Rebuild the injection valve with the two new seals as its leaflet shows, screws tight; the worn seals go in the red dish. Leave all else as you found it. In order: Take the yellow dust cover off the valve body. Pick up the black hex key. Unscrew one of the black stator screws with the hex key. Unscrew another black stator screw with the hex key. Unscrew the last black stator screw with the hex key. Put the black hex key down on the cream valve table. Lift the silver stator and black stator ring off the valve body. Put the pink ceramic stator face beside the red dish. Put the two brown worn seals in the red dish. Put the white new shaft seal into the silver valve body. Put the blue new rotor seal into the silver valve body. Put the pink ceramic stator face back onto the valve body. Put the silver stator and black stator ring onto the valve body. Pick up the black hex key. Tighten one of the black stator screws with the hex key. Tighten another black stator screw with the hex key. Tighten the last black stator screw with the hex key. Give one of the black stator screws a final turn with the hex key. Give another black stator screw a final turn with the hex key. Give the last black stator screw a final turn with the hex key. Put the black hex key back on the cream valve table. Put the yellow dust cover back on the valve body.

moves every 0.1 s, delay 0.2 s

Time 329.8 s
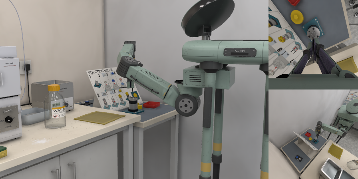C509 R493572743499600500531500405003e491536657

R495508510500544500500
R495508511500544500500
R496507510500536500500
R497507506500528500500
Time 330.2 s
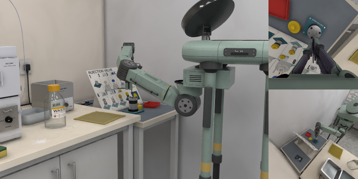C509 R491575747500600500479500402003e491540661

R499505503501516501500
R499504501
R500502500500500500500
R500501500
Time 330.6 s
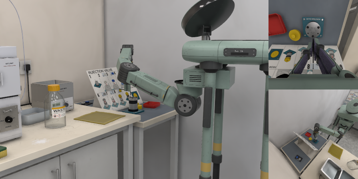C509 R490578750499600500441500419003e491543663

hold
hold
R500501500
R500502500
R500504500
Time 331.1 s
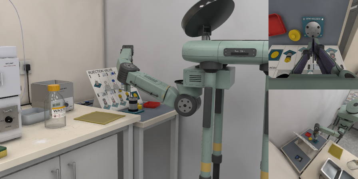C509 R490579750500600500441500419003e491544663

R500505500
R500504500
hold
hold
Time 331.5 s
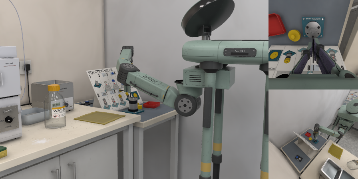C509 R490580750500600500441500419003e490544663

R499500497500478500500
R498499494500456500500
R499499492500447500500
R500499491500445500500
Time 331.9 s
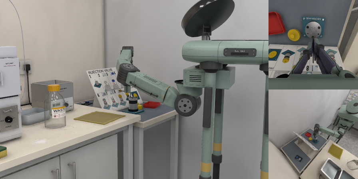C509 R490581749500600500460500408003e490543662

R502499492500445500500
R504499493500446499500
R505499494500445499500
R506499495500444499500
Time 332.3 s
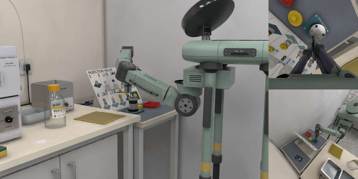C509 R490581746499600500528500404003e489541658

R507499496500445500500
R508499497500447500500e501495497
R508499499500446500500e501497499
R508499501500445499500e499503501
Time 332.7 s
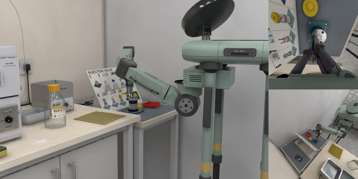C509 R492580744500600500589500455003e490536655

R508499503501445500500e500501502
R508500504501445500500e502498502
R506500505501446500500e501502505
R505500507500445500500
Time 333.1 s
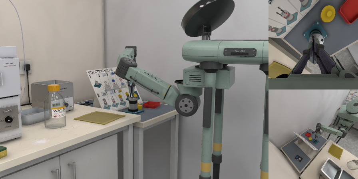C509 R495580744500600499594500534003e490536655

R504500507500446500500e503501507
R502500508501446500500e501504507
R500500508501447500500
R499500508500446500500
